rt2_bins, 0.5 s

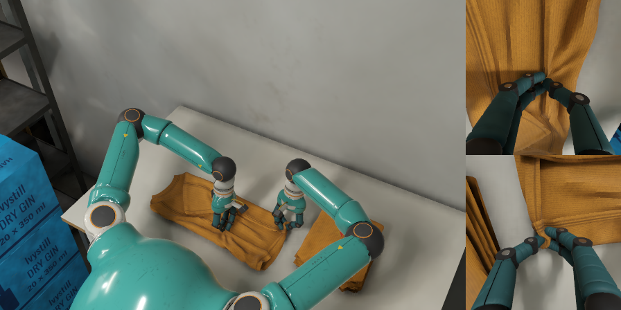R 513 -56 28, -9 9 -99, -1 100 9, 0, tips 0 -5 145, 12 10 147, -12 12 145. L 403 104 22, -10 0 -100, -100 0 10, 0, tips 0 7 147, 12 -5 148, -12 -4 148. Camera -362 -589 1327, 55 46 -70, 60 -80 -5

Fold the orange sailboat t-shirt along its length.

0 128 128 128 128 128 128 255 128 128 128 128 128 128 128 128 128 129 128 130 128 129 127 255 128 113 117 128 140 120 128 139 120
